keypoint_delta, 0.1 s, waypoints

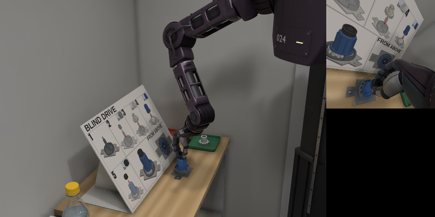R 48 600 1124, 0 100 1, -54 -1 84, 19, tips 14 22 105, 21 51 105, 6 55 106, -9 36 47, -18 36 43. Base. Camera 674, -1 36 93, 100 2 0

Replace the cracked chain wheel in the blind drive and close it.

R500500500503500489497500503t499496499i500507500m500506499r500500500l500500500 B500500500
